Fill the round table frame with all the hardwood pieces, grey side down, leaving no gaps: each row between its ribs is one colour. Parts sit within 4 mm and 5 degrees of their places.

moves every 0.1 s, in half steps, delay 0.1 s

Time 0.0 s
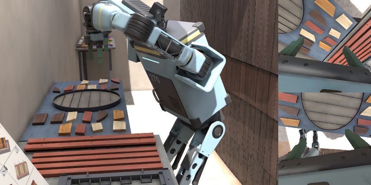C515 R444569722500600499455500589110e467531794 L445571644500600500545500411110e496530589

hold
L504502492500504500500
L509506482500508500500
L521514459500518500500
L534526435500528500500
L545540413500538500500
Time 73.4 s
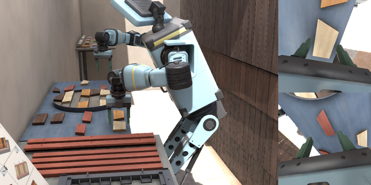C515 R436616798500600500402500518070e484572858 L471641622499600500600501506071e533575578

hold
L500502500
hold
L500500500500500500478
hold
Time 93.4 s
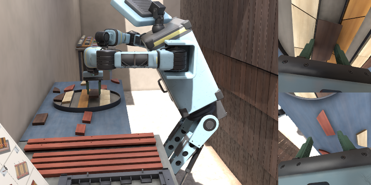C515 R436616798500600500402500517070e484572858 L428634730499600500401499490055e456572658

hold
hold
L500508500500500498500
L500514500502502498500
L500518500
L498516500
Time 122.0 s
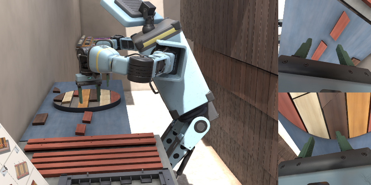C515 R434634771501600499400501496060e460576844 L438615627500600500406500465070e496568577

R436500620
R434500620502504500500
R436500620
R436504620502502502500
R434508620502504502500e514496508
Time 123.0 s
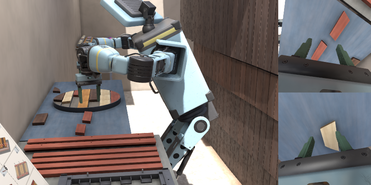C515 R403638831501600500400501502060e475576854 L438615627499600500406500465070e496568577

hold
R498502502
hold
hold
R500512492
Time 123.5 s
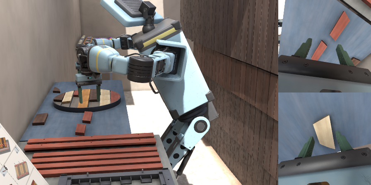C515 R400640836500600501400500502060e474576854 L438615627500600500406500465070e496568577

R498520488
R498520492
R498512498
R500506500
hold
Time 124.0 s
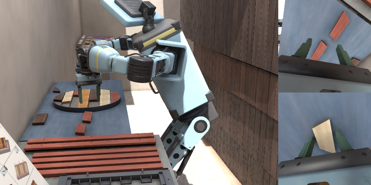C515 R399644834500600501400500503060e473578853 L438615627500600500406500465070e496568577

R500500500498500500476
hold
R500500500
hold
hold
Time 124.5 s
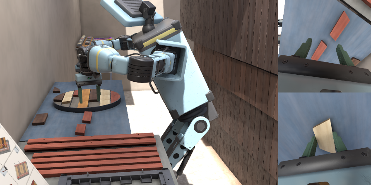C515 R399644834500600500400500503045e473578853 L438615627500600500406500465070e496568577

hold
R500490500
R500478500
R500460496500504500500
R500452490500508500500
R499456468500520500500
R498472442500536500500
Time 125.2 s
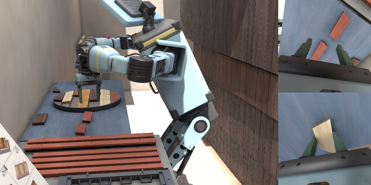C515 R399637833500600500400500505045e474576853 L438615627500600500406500465070e496568577

R493486412500556500500
R493494390500572498500e457494473
R492500378500580498500e447494464
R492500376500582500500e447498460
R494500376500582500500e445500454
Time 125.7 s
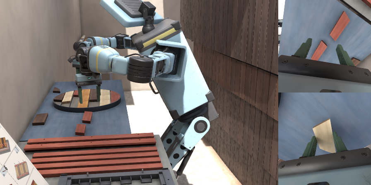C515 R398633809500600500417500556045e465575848 L438615627500600500406500465070e496568577

R494502376500582500500e440502446
R492500374498584500500e438502438
R490498372498586500500e438502428
R492498374500586500500e439502420
R492500372500586500500e443502414
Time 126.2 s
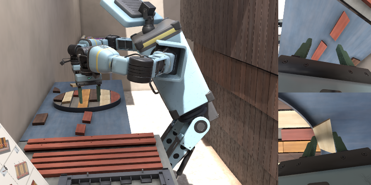C515 R396633775501600500479500598045e448575832 L438615627500600500406500465070e496568577

R492502372500584500500e447502408
R490498370500584502500e453500401
R492500372500586502500e459502395
R492498370498586502500e467502391
R492502372498586500500e474504385
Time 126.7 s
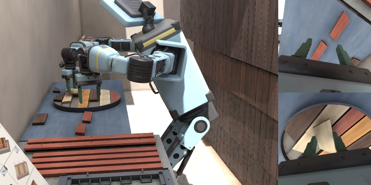C515 R394633740501600501555499583045e435575805 L438615627500600500406500465070e496568577

R490504370500586500500e484504376
R490508382500578502500e492504382
R493510396500568502500
R496510426500552502500
R497508454498532502500
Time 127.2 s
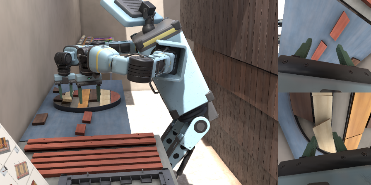C515 R393635707501600500597499524045e432577773 L438615627500600500406500465070e496568577

R497504478498516502500
R498500494500506500500
hold
R500500500
hold
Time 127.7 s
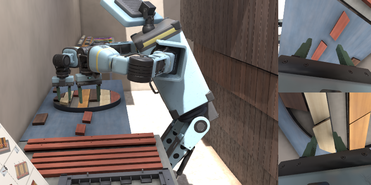C515 R392636701501600500600499509045e433577766 L438615627500600500406500465070e496568577

R502502502506498500500
R502504506512498502500
R502508504510500502500
R500510502
R500508500502500500500
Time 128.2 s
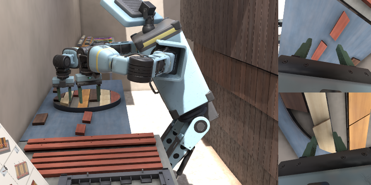C515 R393637701500600506600500509045e433577764 L438615627500600500406500465070e496568577

R500504496
R500506496494500500500
R500510498488500498500
R500514502490500498500
R500520502
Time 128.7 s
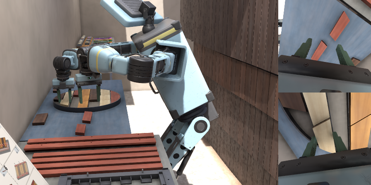C515 R393639701500600503600499509045e433579765 L438615627500600500406500465070e496568577

R500516500498500500500
hold
hold
R500502500500500500510
R500502500500500500507
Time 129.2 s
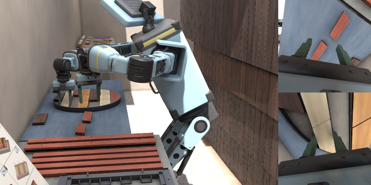C515 R393642701501600500600499509045e433581766 L438615627500600500406500465070e496568577

hold
R500496500
R500488500
R498476502
R498468506500500500520e498476510
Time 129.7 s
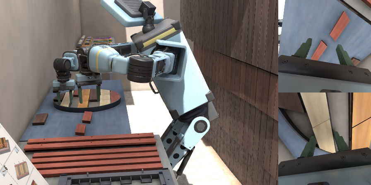C515 R393641701501600500600499509052e433580767 L438615627500600500406500465070e496568577

R493470526
R484480551
R474490579
R467496603
R462500619500498500500e501496590
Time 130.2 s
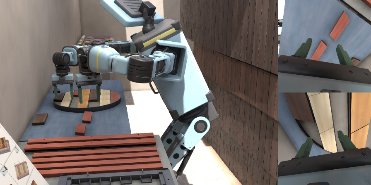C515 R389634711500600500600500510072e431577776 L438615627500600500406500465070e496568577

R462500623e507494588
R462498621e511496580
R460498623e514498574
R462502623e514500566
R462500623500498500500e516500560
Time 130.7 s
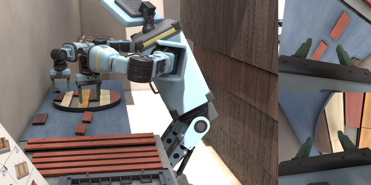C515 R379634744500600500599500510072e433576798 L438615627500600500406500465070e496568577

R462506623e518502551
R462508621
R465520611
R469530601500500500500
R476526573
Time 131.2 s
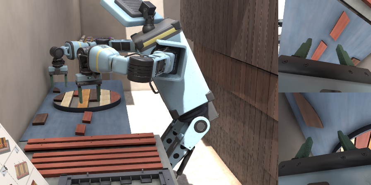C515 R368637777500600500599500511072e437577811 L438615627500600500406500465070e496568577

R481516545
R489508518
hold
hold
R500500500
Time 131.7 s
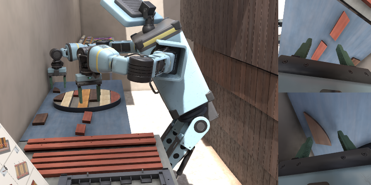C515 R364641788501600500599499512072e437580811 L438615627500600500406500465070e496568577

hold
R494504500500498500500
R490508500
R492512498
R496514498
R500514500
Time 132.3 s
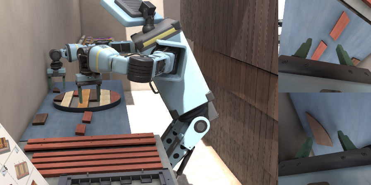C515 R363642788501600500599500512072e436580809 L438615627500600500406500465070e496568577

R500510502
R500506500
hold
R500500500
R500500500500500500462
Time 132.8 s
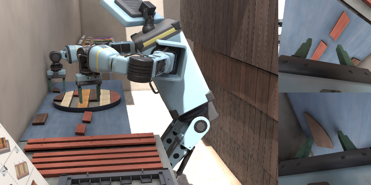C515 R363645788501600500599499512072e436582808 L438615627500600500406500465070e496568577

hold
R500500500
hold
hold
hold
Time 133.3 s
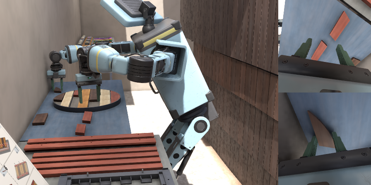C515 R363645788501600500599499512042e436582808 L438615627500600500406500465070e496568577

hold
hold
R508490502
R518478501
R520460499500498500500e511474532
R520450495500492500500
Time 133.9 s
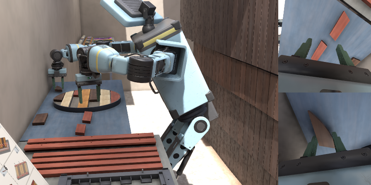C515 R364643788500600500599500512042e438581812 L438615627500600500406500465070e496568577

R519456479500476498500
R521472463500456498500
R524488443500434500500
R526496431500418500500
R522500421500408500500e489496476
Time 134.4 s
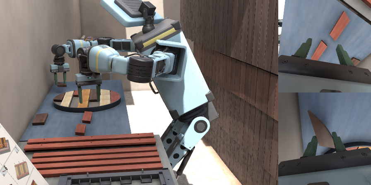C515 R370633780500600500590500543042e439576815 L438615627500600500406500465070e496568577

R515500417500404498500e487494464
R513500418500402498500e485496458
R515502415500402500500e485500458
R513500416498402500500e485500454
R509498416500402500500e484500446
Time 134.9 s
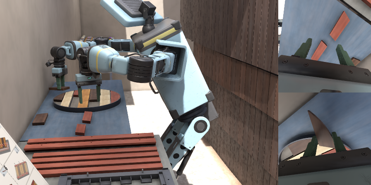C515 R375634756501600500514500599042e435575806 L438615627500600500406500465070e496568577

R503498416500402500500e484500436
R499500416500402500500e486500430
R501500416500402500500e490500430
R505500418500400500500e492500430
R507502418500400502500e496502432
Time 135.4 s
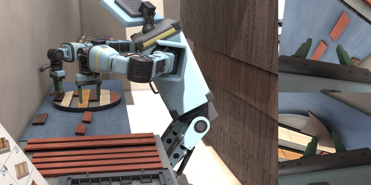C515 R377633733501600500430501571042e432575789 L438615627500600500406500465070e496568577

R509504418498404502500e498502434
R510508426500412500500
R510512438500424500500
R507508454500446500500
R503506472500466500500
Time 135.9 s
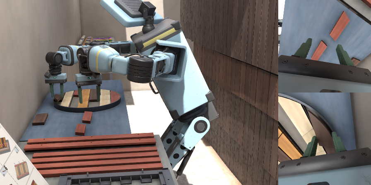C515 R380635714501600500400501499042e432577772 L438615627500600500406500465070e496568577

hold
R502502498500496500500
R500500500
hold
hold
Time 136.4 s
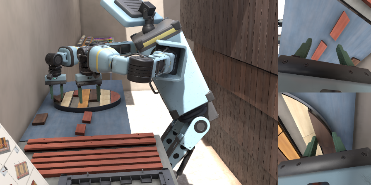C515 R380636712501600500401501489042e432577768 L438615627500600500406500465070e496568577

R500502500506500500500
R500504500510498502500
R500508498508498502500
R500510498
R500508500
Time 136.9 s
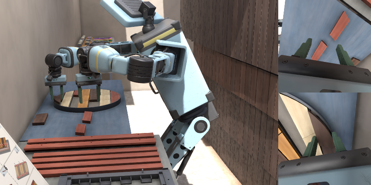C515 R380637711500600505401501488042e433577764 L438615627500600500406500465070e496568577

R500504498498500500500
R500506496494500500500
R500510498488500498500
R498512502
R498510502
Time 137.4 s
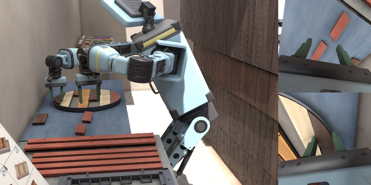C515 R380639711501600500401501488042e433579766 L438615627500600500406500465070e496568577

hold
R500502500
R500502500
hold
R500502500500500500510 L498502500500500500485
R500502500500500500507 L494512494500504500500
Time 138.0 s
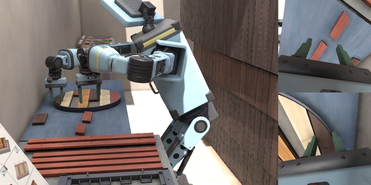C515 R380640711501600500401501488042e433580767 L438615627500600500406500465070e496568577

R500500500 L490526484500508500500
R500490500 L479552471500516500500
R500472500 L469574459500524500500
R502446504e498466512 L465584453500526500500
R504424510500502500521e497454518 L465580455500524500500
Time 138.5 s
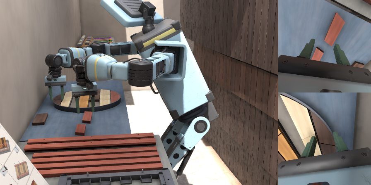C515 R380636711501600500401501488049e432579767 L432627620500600500402500478055e496572577

R515416530500504500500e495454546 L475560467500520500500
R530422551500506498500e496460576 L483538481500512500500
R542440577500508500500e499472606 L492516492498506502500
R555466594500508500500e508484624
R561484608500510498500e520496635
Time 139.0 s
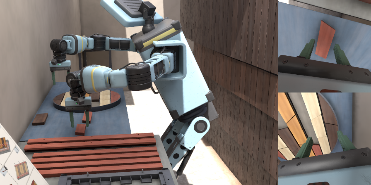C515 R387618724500600500400500493070e431568783 L427639613500600500400500491055e495576578

R564494612500512498500e530502631
R566502616500512498500e540506627
R566500616500512498500e552502622
R566502616500512498500e562502616
R566502614500512498500
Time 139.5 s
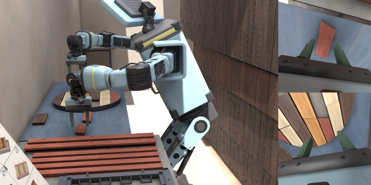C515 R403616754500600499400500503070e440568818 L427639613500600500400500491055e495576578

R566502616502514498500
R566502614502512498500
R559502604500510498500
R551500590500510498500
R536500565500508500500
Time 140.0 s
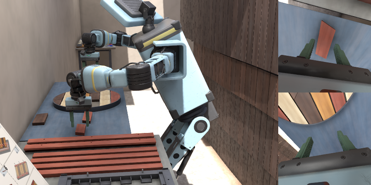C515 R418616781500600500401500513070e461570845 L427639613500600500400500491055e495575578

R523500541500504500500
R511500520
hold
hold
L500512500502500500500
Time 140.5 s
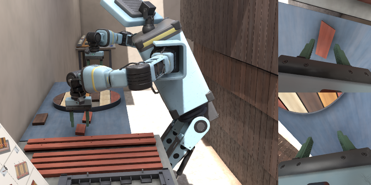C515 R424616792500600500401500517070e471571852 L427639613500600499400500491055e495575578

L502522502
L502522502
L500512502
L500506500500498500500
hold
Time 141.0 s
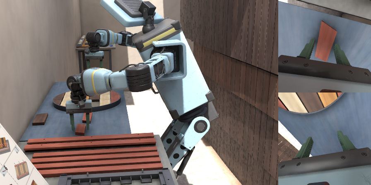C515 R424616792500600500401500517070e471571852 L427643614500600500400500491055e495577578

hold
L500500500500500500477
hold
hold
hold
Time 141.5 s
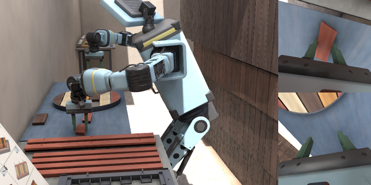C515 R423616792500600500401500517070e471571852 L428643614500600500400500490040e495577578

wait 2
L500490500500500500490
L498478500
L498460502
L498450510
L493456530
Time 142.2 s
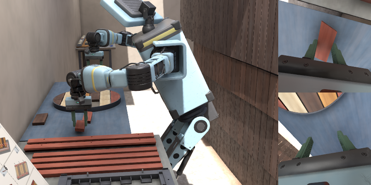C515 R423616792500600500401500517070e471571852 L427637614500600500400500490039e495576578

L488470556e463484517
L483486585e441488530
L477496609e429494538
R500502500 L476502621e418498551
Re500494500 L474500625e416498561
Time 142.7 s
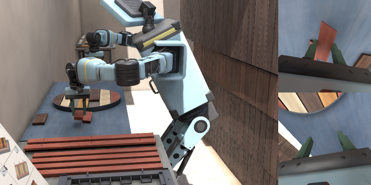C515 R423616792500600500401500517070e471571852 L423632635500600500400500490039e483573583

L474498623e416500571
L474498625e418500579
L474502625e423502586
L474500625e429500592
L474500627e437500596
